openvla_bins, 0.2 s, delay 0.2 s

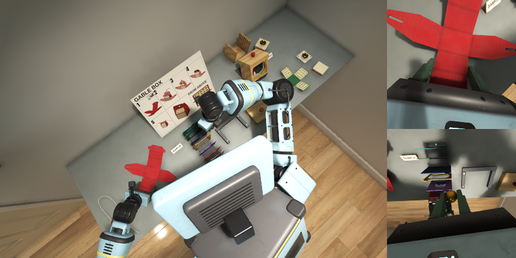R 81 -12 819, 11 35 93, 65 -73 20, 25. L -241 294 926, 17 -21 96, 97 20 -12, 77. Base. Camera 1807, -6 -29 -95

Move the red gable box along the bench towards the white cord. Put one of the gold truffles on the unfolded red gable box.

91 149 124 132 117 115 55 128 130 135 128 128 128 174 128 128 128
